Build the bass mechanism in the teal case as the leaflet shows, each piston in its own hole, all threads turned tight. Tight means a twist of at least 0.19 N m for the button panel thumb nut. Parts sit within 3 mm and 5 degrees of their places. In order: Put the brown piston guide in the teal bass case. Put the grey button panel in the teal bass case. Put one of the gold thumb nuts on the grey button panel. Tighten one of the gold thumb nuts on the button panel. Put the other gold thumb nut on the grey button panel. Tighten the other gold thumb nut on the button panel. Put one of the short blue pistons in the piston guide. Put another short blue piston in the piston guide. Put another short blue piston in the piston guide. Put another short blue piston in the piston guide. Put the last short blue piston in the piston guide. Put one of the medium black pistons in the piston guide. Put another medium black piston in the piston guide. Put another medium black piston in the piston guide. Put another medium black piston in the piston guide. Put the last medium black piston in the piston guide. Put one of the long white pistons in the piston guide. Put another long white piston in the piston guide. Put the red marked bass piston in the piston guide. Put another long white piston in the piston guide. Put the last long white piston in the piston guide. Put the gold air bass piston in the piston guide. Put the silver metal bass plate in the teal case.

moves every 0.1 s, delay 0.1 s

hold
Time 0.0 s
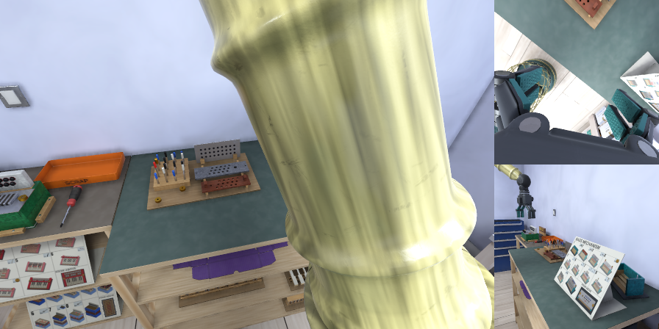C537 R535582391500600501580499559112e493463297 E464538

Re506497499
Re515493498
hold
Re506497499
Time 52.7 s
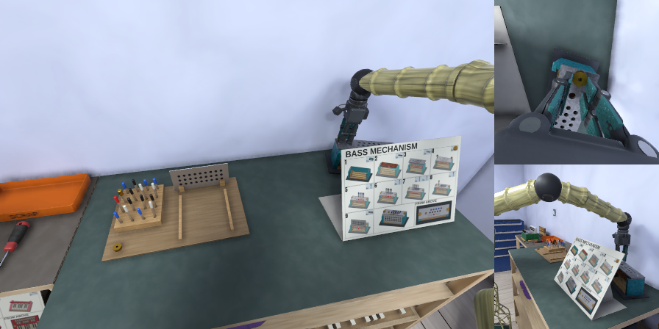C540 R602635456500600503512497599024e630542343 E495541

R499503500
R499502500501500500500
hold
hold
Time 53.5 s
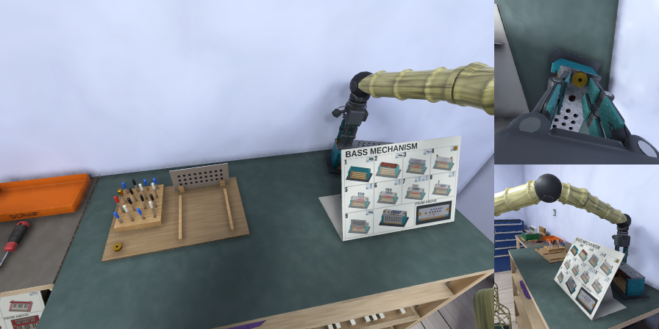C540 R602636456500600503512497599034e630542343 E495541

hold
R498498500
R495498500
R492498501499499500500
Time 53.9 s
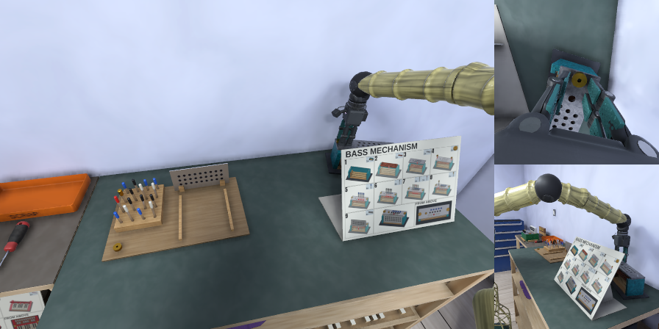C540 R602636456500600503512497599034e630542344 E495541

R490498501
R491499501499500500500
R493500500
hold
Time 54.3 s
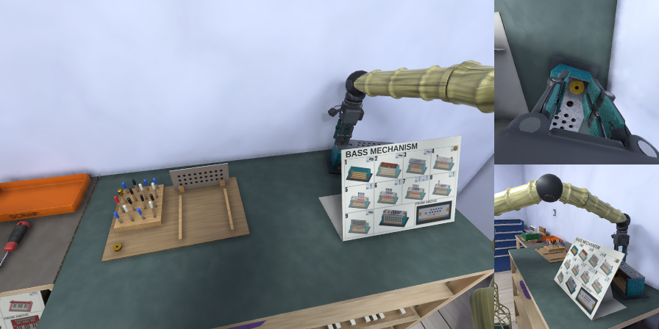C540 R598636456500600502512498599034e628542345 E495541

R499500500
R500499500500500500477e502504500
hold
hold
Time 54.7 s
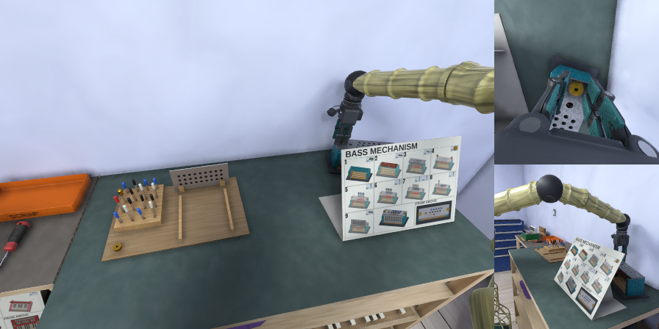C540 R598636456500600501512499599021e628543345 E495541

R499499500
hold
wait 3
R499499500500510500500
R499499500500523500500
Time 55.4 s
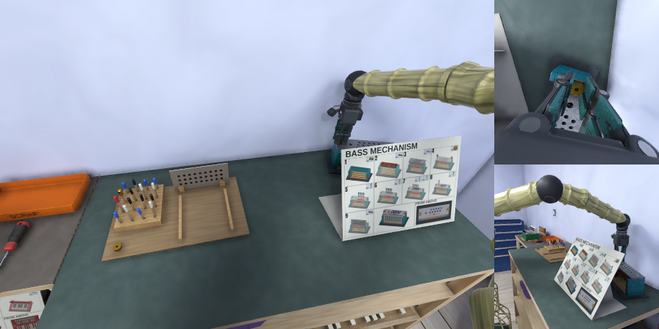C540 R598636456499600501518499598020e628542345 E495541

R499499500500535500500
R499499500500544500500e494492501
R499499500500549499500
R499499500500550499500e492491502
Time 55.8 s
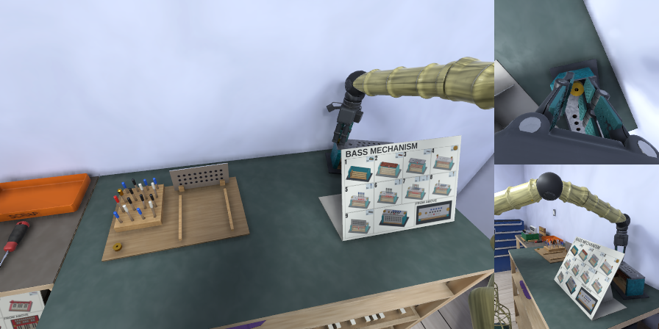C540 R598636456499600502572499569020e625538346 E495541

R499499500500550500500
R499499500500550500500
R499499500500550500500e489489503
R499499501500550500500
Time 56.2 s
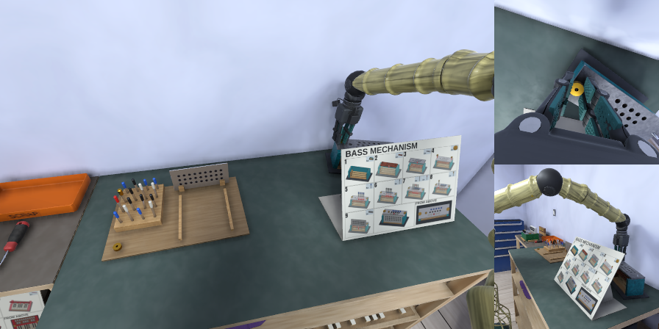C540 R598636456499600502600501509020e622535346 E495541

R499498501500549500500e489490503
R499498501500550500500
R499498501500550500500
R499498501500550499500e485489503
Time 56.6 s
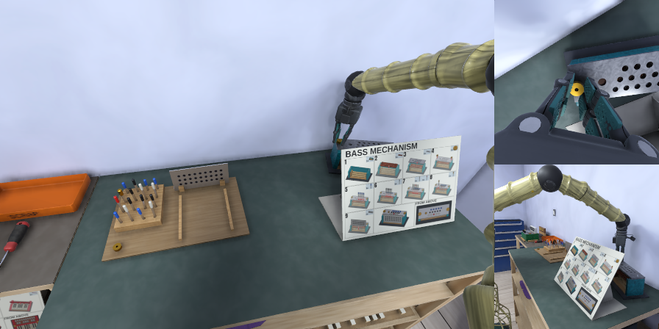C540 R598636456499600502572502431020e615529348 E495541

R499498501500550499500
R499498501500549500500
R499498501500549500500e482490504
R498498501500550499500
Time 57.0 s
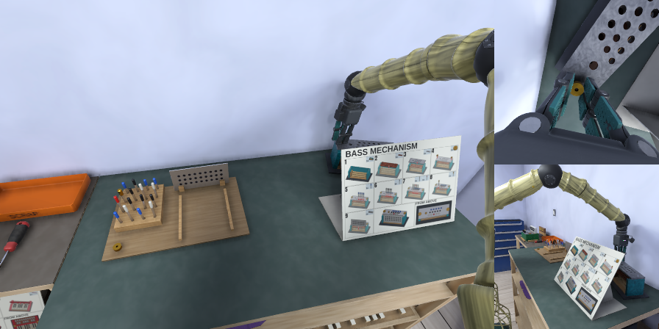C540 R598636456499600502505502400020e608525349 E495541

R498498501500550499500e480490504
R498498501500550500500
R498498501500550500500
R498498501500547500500e478492504
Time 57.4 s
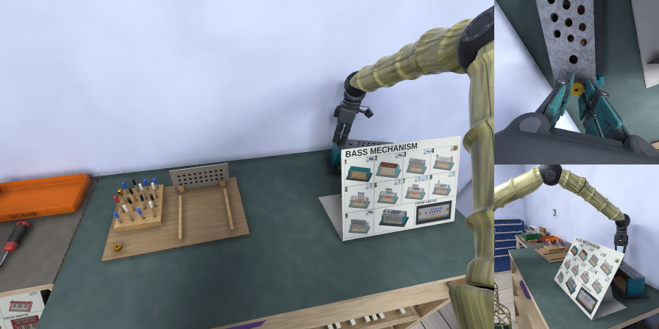C540 R598636456500600501434501425020e599521351 E495541

R498497501500539499500
R498497501500526499511
R498497501501504500500
R498498501501482500500e511502497
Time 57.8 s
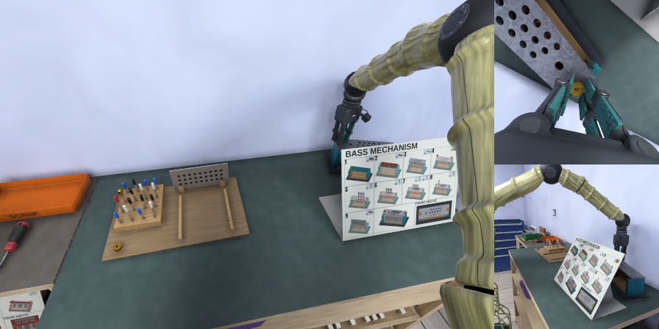C540 R598636456500600501410501456026e593519352 E495541

R500500499500464500500
R501501499500453500500
R500501500500449500500e523509495
R499500499500448500500
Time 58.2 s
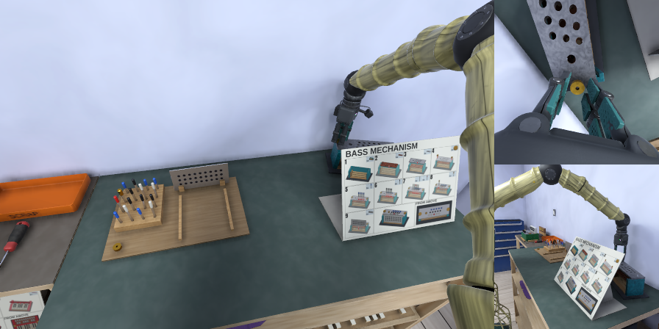C540 R598636456500600502449502414031e599521351 E495541

R500499499500449500500
R500499500500449500500e521511496
R500500500500448500500
R500501499500448500500
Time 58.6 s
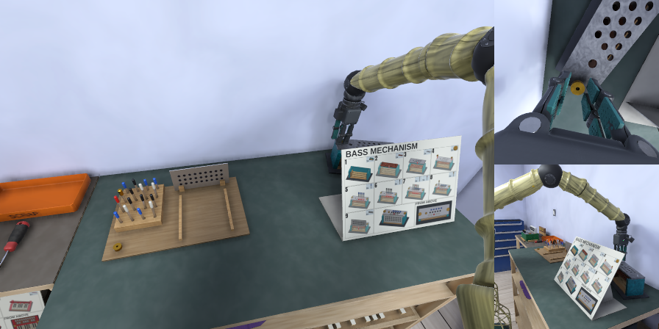C540 R598636456500600502535502406031e611527349 E495541

R499500499500449500500e518512495
R499499499500449500500
R500500500500449501500
R500500500500448500500e514513498
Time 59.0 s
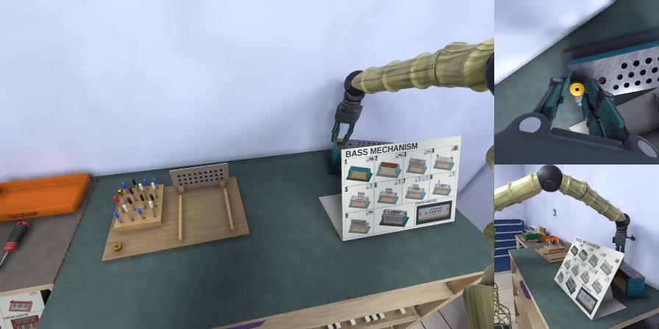C540 R598636456499600502591501458031e618532347 E495541

R499500500500448500500
R499499499500448500500
R499500499500448500500e511512497
R500499499500449501500
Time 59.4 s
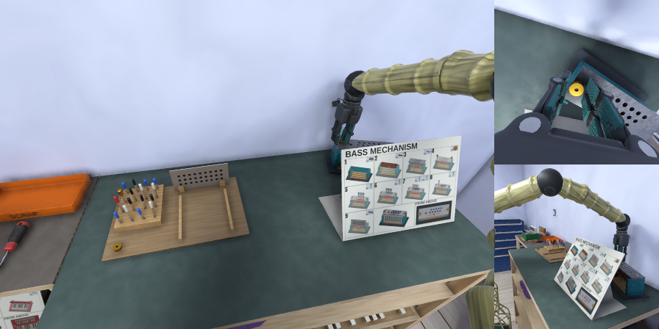C540 R598636456500600502594500535031e623537346 E495541

R500500499500448501500
R499500500500448500500e508510498
R499500500500448500500
R499499500500449500500
